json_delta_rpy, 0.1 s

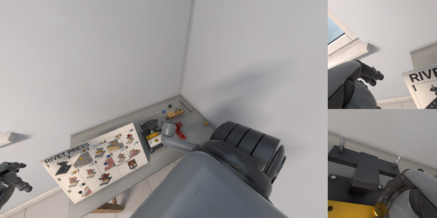R 445 -335 844, 12 14 -98, 79 -62 1, 19, tips 16 30 123, 25 67 124, 6 64 123, -13 40 64. L 557 267 1057, 0 -1 -100, -98 -18 0, 96, tips 17 13 122, 29 -106 123, 6 -107 125, -18 -107 121. Base. Head -44 47. Camera 107 -56 1547, 49 -48 -73, -70 -71 0

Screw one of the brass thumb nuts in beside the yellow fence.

{"right": {"position": {"x": 0.4, "y": -0.3, "z": -0.2}, "rotation": {"roll": -0.1, "pitch": 0.0, "yaw": -8.9}, "grip": 0.04, "thumb": {"thumb_x": -0.2, "thumb_y": -2.4, "thumb_z": 1.5}, "middle": {"middle_x": 0.0, "middle_y": 0.3, "middle_z": 1.2}, "ring": {"ring_x": 0.0, "ring_y": 0.1, "ring_z": -1.0}}}
